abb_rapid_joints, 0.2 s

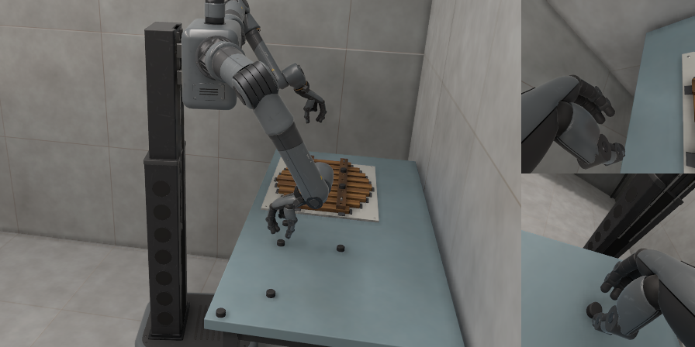R joints 54 86 -109 97 -54 57 33, 278 -342 47, 0 0 -100, -77 63 0, 31, tips 17 23 124, 26 71 125, 6 70 125, -13 40 67. L joints 37 109 -87 129 15 -41 113, 432 433 164, 0 -1 -100, -86 -50 1, 40, tips 17 -18 124, 26 -75 124, 6 -75 125, -13 -40 66. Torso joints 769. Base. Camera 188 -1777 814, 1 93 -38, 100 0 4
T_ROB_R: MoveAbsJ [53.6,86.0,-109.5,96.7,-53.7,57.0,32.8], vmax, fine, tool0;
T_ROB_R: g_MoveTo 30.8;
T_ROB_R: Set_thumb [16.9,23.1,123.8];
T_ROB_R: Set_index [25.7,70.6,124.5];
T_ROB_R: Set_middle [5.6,70.2,124.7];
T_ROB_R: Set_ring [-13.1,40.5,66.6];
T_ROB_L: MoveAbsJ [37.1,109.4,-86.6,129.5,14.5,-40.8,112.9], vmax, fine, tool0;
T_ROB_L: g_MoveTo 40.4;
T_ROB_L: Set_thumb [16.5,-18.2,123.7];
T_ROB_L: Set_index [26.1,-75.1,124.3];
T_ROB_L: Set_middle [5.6,-75.0,124.6];
T_ROB_L: Set_ring [-13.1,-40.1,66.4];
Set_torso [768.9];
Set_base [0.0,0.0,0.0];

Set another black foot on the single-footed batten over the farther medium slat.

T_ROB_R: MoveAbsJ [53.6,85.9,-109.5,96.6,-53.8,57.0,32.8], vmax, fine, tool0;
T_ROB_R: g_MoveTo 30.9;
T_ROB_R: Set_thumb [17.0,23.0,123.8];
T_ROB_R: Set_index [25.3,70.8,124.5];
T_ROB_R: Set_middle [5.6,70.0,124.7];
T_ROB_R: Set_ring [-13.2,40.5,66.6];
T_ROB_L: MoveAbsJ [37.1,109.5,-86.6,129.5,14.5,-40.9,113.0], vmax, fine, tool0;
T_ROB_L: g_MoveTo 39.7;
T_ROB_L: Set_thumb [16.5,-18.4,123.6];
T_ROB_L: Set_index [26.0,-75.2,124.3];
T_ROB_L: Set_middle [5.6,-75.6,124.6];
T_ROB_L: Set_ring [-13.1,-40.1,66.5];
Set_base [-0.1,0.0,0.0];
